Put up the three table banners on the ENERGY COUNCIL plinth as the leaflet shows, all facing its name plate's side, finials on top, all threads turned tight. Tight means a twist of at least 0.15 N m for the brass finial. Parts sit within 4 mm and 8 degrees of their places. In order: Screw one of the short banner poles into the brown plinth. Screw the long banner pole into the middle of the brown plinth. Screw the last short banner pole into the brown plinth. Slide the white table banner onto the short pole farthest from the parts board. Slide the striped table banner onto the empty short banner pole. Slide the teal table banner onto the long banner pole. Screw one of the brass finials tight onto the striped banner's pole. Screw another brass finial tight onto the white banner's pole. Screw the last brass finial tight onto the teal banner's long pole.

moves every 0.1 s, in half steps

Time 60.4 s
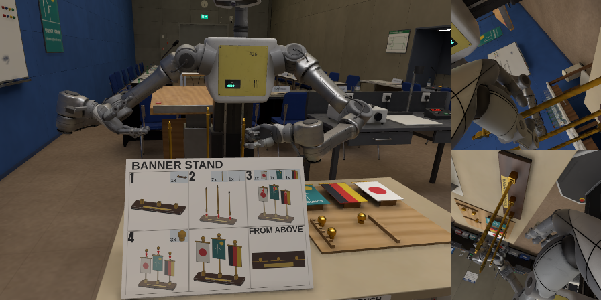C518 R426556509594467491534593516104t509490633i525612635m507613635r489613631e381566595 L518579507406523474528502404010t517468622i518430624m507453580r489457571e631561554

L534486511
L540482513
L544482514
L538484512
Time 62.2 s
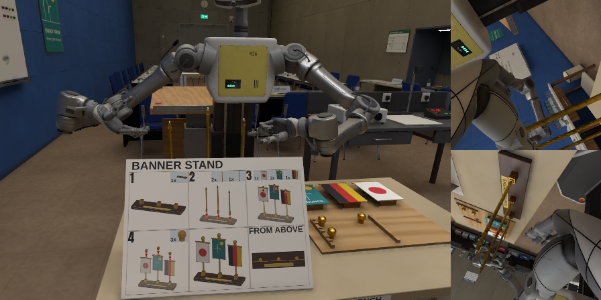C518 R426556509594467491534593516104t509490633i525612635m507613635r489613631e381566595 L529575510406523474528502404071t509508634i516388634m507453580r489457571e640558560

hold
L514500508500496500500t501496500i500507501
L537506516502490499500t501492500i500510501
L565514528505476497500t502489501i500511501
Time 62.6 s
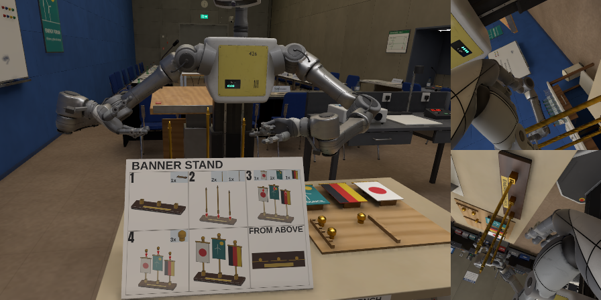C518 R425556509594467491535593516104t509490633i525612635m507613635r489613631e381566595 L532575511408524471531502405064t510505634i516395635m507453580r489457571e643557563

L588522536505462497500t502490500i500510500
L601526542505452495500t502490500i500510500
L603530542507450496500t502489500i500510500
L599534539507452496500t502489500i500510500
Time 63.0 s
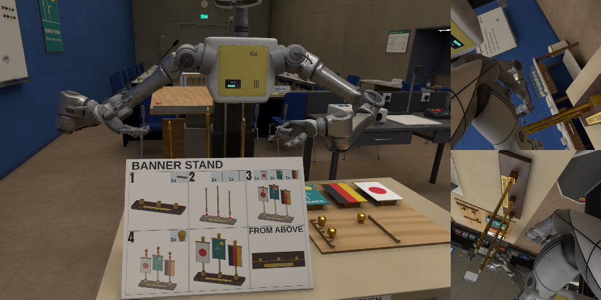C518 R426556510594467491534593516104t509490633i525612635m507613635r489613631e381566595 L553581518422529444559505420045t512492634i516408635m507453580r489457571e659555590

L598536537507454496500t502489500i500511500
L598538535505454495500t502489500i500511500
L598540535505456495500t501491500i500511500
L598540535505458495500t501493501i500505500
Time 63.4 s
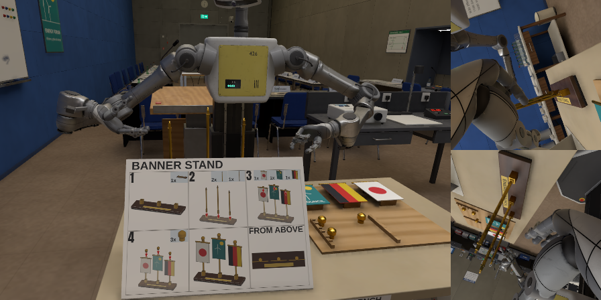C518 R426556509594467491534593516104t509490633i525612635m507613635r489613631e381566594 L574589524446535424582506444025t514478634i516421636m507453580r489457571e665550617

L597542532505460495500t500502501
L595542530505460495500t500494499i501511498m500500499r500500499
L596544528505460495500t500499500i500502500m499500500r500500501
L596546528505460495500m499500500r500500501
